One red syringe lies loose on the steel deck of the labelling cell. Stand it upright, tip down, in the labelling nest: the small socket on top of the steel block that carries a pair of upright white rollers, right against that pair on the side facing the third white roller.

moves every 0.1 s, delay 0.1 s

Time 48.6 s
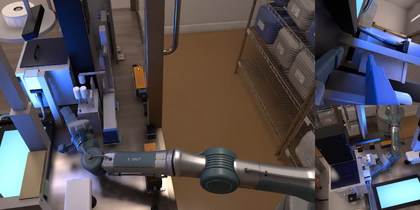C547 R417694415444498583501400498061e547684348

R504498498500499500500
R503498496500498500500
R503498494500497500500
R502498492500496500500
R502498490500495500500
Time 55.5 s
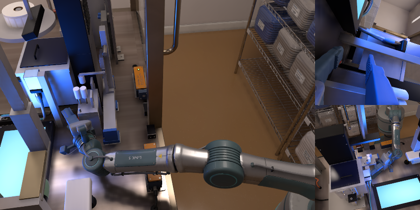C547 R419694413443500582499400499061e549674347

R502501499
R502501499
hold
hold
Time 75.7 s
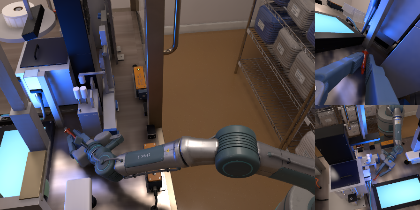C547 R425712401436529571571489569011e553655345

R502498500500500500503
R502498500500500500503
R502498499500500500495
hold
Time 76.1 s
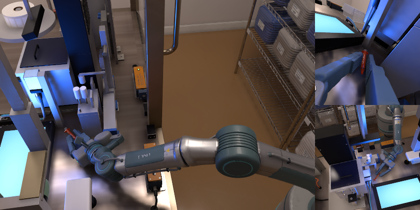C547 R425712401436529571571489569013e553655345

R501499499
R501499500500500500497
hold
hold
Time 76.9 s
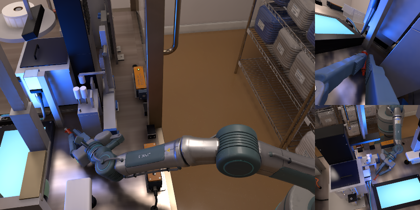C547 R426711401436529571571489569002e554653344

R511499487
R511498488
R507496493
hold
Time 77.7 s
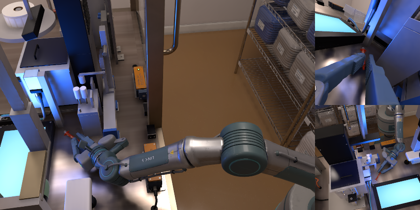C547 R429711397436529571571489569015e555649342

hold
hold
R501498501
R499498502499499501500
R498499504499498501500
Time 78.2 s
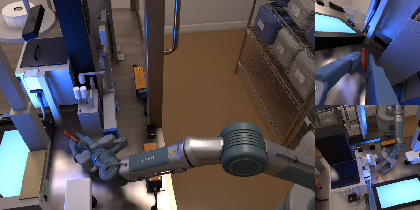C547 R429711397435529570571490570017e555649343

R498499504499498501500
R498500504499498501500
R497500503499498502500
R498500502
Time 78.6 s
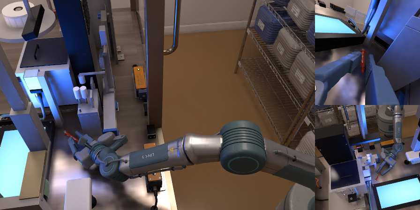C547 R427712399433529568569492572017e555650345

R500500501
hold
R502500499
R502500499
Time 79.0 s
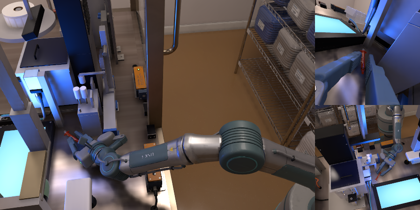C547 R427712399432529568569493572017e555651345

R502501499
hold
R501498499
hold
hold
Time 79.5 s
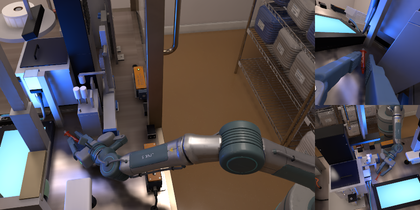C547 R427712399432529568569493572017e555651345

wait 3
R502499499500500500495
R501499499500500500492
hold
hold
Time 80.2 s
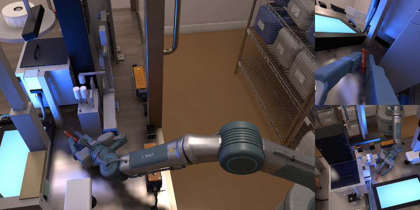C547 R426712399432529568569493572009e555651345

hold
hold
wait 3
R504498498
R506498495
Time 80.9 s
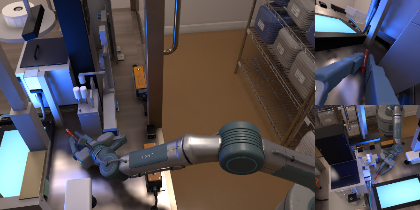C547 R427713399432529568569493572009e555651345

R508498492
R509498490
R512498489
R513498487
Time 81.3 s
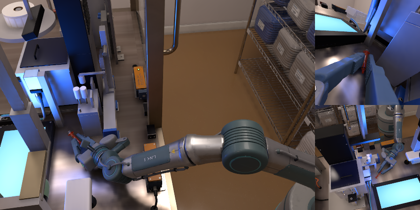C547 R430713396432529568569493572009e557647343

R514498486
R514499486
R513498487
R513498488
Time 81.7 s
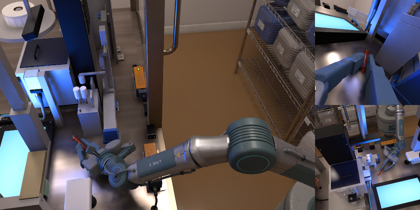C547 R435712390432529568569493572009e559642340

R511498489
R510498490
R507498493
R505496496
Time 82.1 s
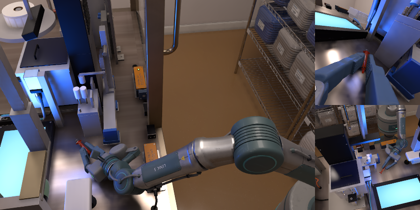C547 R439712386432529568569493572009e560639338

R503495498
R502495499
hold
hold
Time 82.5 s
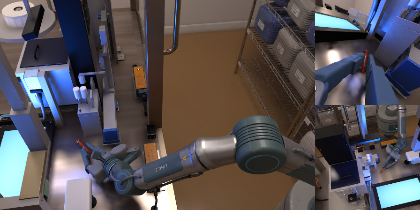C547 R439711386432529568569493572009e561638338

hold
R504497498
R506494496
R510490494
R513487492
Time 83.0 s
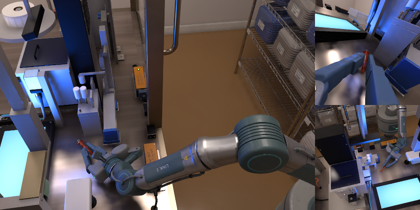C547 R441710385432529568569493572009e562635337

R518482488
R521479485
R523479483
R524482483
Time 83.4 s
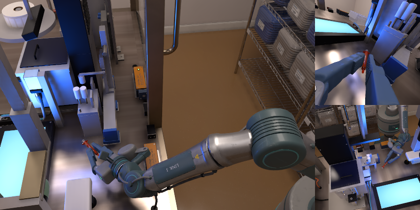C547 R449702380432529567569493572009e569626335

R525488481500503500500
R526493479500506500500
R524498478500509500500
R522499479500511500500
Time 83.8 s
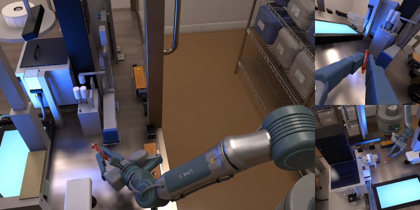C547 R459699372437529572573493568009e574621329

R520499480500512500500
R519499481500513500500
R517499482500513500500
R516499482500513500500
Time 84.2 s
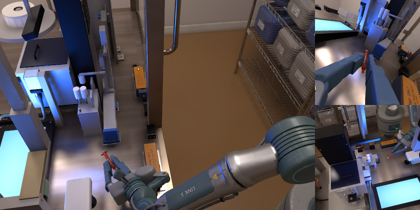C547 R466700364449529581584493554009e573622322

R516499481500513500500
R516499480500513500500
R516504479500512500500
R515510479500511500500
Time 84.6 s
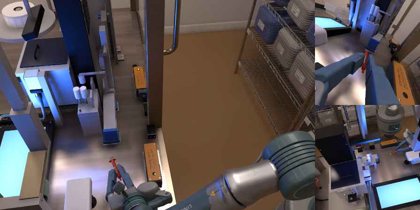C547 R473700355464529589592493539009e571626315

R513516481500509500500
R512520482500507500500
R510519485500505500500
R508515487
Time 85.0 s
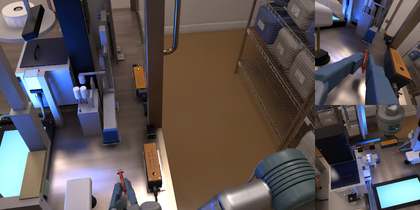C547 R477708348474529592595493529009e568632310

R506510491500501500500
R505505494500501500500
R503501497
hold
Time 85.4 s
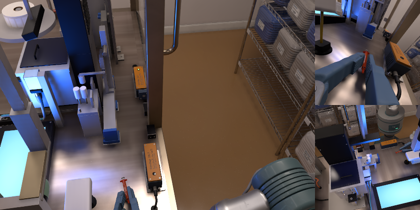C547 R479711345475529592596493528009e567634308

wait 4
R500499502
hold
R501499501
hold
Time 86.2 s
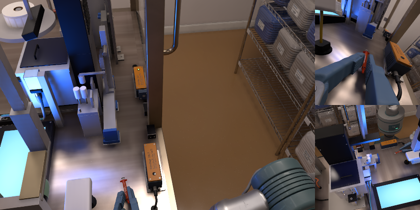C547 R479711345475529592596493528009e567634308

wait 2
R501500501
R501501501
R501502501
R501502500
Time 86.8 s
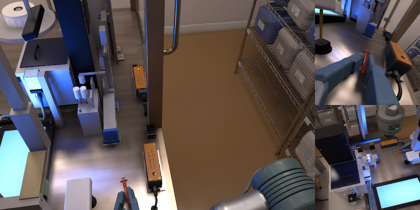C547 R479712345475529592596493528009e567635308

R501502500
R501501500
R501501501
R501498501
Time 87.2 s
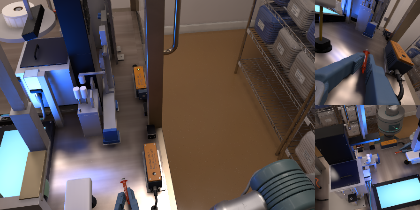C547 R479713345475529592596493528009e566635308

hold
hold
R501499500
hold
hold
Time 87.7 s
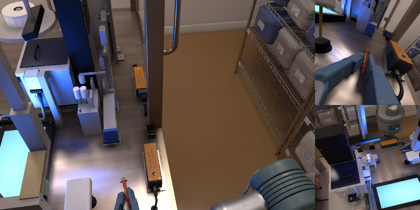C547 R479713345475529592596493528009e566635308

R501498501500500500504
R501497501500500500509
hold
R502496501
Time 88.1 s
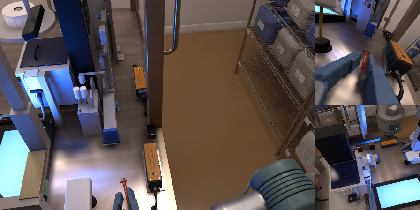C547 R479712345475529592596493528018e566635308

R502492501497500499500
R501488503494501498500
R501487505489502497500
R500489507486502496506
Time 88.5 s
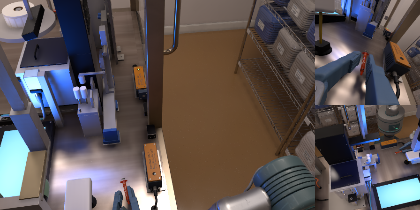C547 R479709346477535591596492528018e569631310

R500491508483503496500
R500493509482503495507
R500495509481503495500
R501496508481503495500
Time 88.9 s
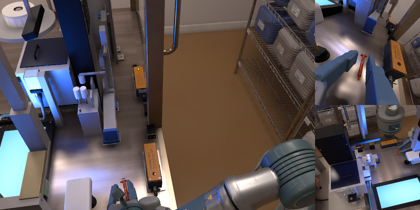C547 R479707349483556581596492526027e572625316

R501496508481503495500
R500497508481503495504
R500498508481503495500
R501500508481503495500
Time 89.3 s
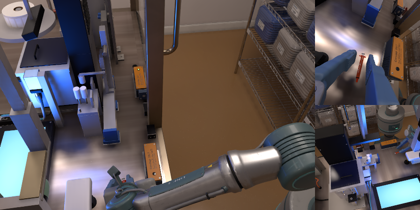C547 R478706352491577563597492524031e572623324

R501500508481503494500
R501500508481503494500
R501501507481503495500
R501503506482503495500
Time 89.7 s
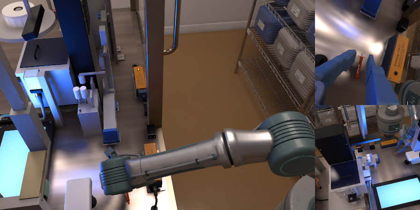C547 R478706355500591541597490522031e570625332

R501504506482503495500
R501504506482503495500
R502504506483503496500
R502505505485502496500
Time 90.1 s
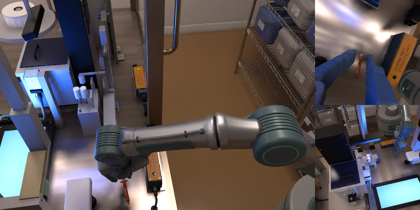C547 R478708357508598516597489521031e566630341

R501506503490502497500
R501506501494501498500
hold
hold
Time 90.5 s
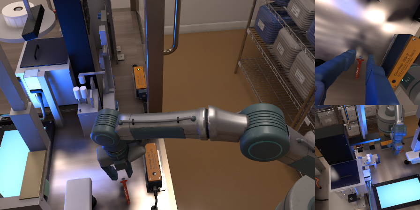C547 R478711359512599503597487521031e564634344

hold
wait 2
R502499498
hold
hold
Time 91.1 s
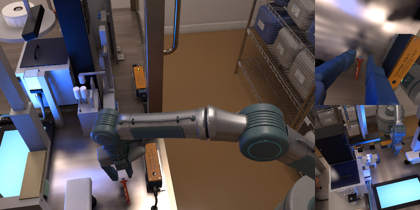C547 R478711358512599503597487521031e564634344

hold
R501499499
R501500498
R501502497500500500497
R501503497
R501503497499499501500
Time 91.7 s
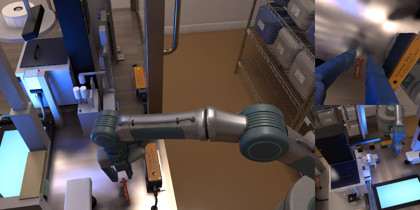C547 R478712358512599503597487521031e564635344

R501503498
R501503499500500500500
R501503499
R501503499
